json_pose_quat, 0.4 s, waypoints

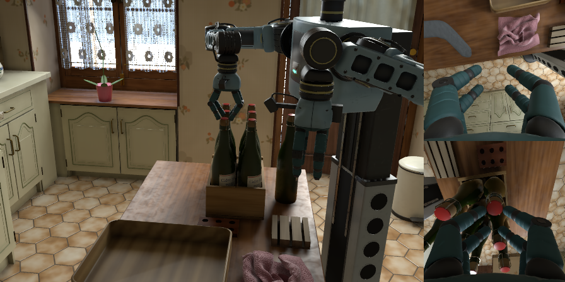R 305 -138 326, 0 0 -100, 90 -44 0, 25, tips 19 -20 131, 19 21 131, -19 14 129, -19 -14 129. L 306 441 393, 0 0 -100, -52 -86 0, 38, tips 19 27 131, 19 -27 131, -19 -27 131, -19 26 131. Base. Camera 677 1157 724, -23 -91 -34, -97 24 1
{"right": {"position": [0.305, -0.138, 0.326], "rotation": [0.001, 0.848, 0.530, -0.001], "gripper": 0.025, "thumb": [0.019, -0.020, 0.131], "index": [0.019, 0.021, 0.131], "middle": [-0.019, 0.014, 0.129], "ring": [-0.019, -0.014, 0.129]}, "left": {"position": [0.306, 0.441, 0.393], "rotation": [0.001, 0.963, -0.268, 0.001], "gripper": 0.038, "thumb": [0.019, 0.027, 0.131], "index": [0.019, -0.027, 0.131], "middle": [-0.019, -0.027, 0.131], "ring": [-0.019, 0.026, 0.131]}, "base": [0.000, 0.000, 0.000]}

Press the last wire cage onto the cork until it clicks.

{"right": {"position": [0.305, -0.137, 0.333], "rotation": [0.001, 0.851, 0.525, 0.002], "gripper": 0.013, "thumb": [0.019, -0.015, 0.129], "index": [0.019, 0.014, 0.129], "middle": [-0.019, 0.013, 0.129], "ring": [-0.019, -0.012, 0.129]}, "left": {"rotation": [-0.002, 0.962, -0.272, -0.001], "index": [0.019, -0.028, 0.131], "middle": [-0.019, -0.026, 0.131]}}
